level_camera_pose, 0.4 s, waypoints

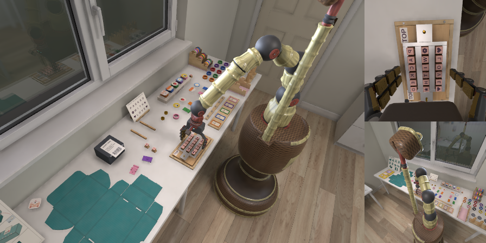R 138 1032 826, 1 100 0, 85 0 -52, 124. Base. Camera 1085, 5 72 69, 100 -7 0
R535758457501600500585500448124 B500500500

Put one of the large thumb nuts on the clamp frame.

R526751468500600500599500488084
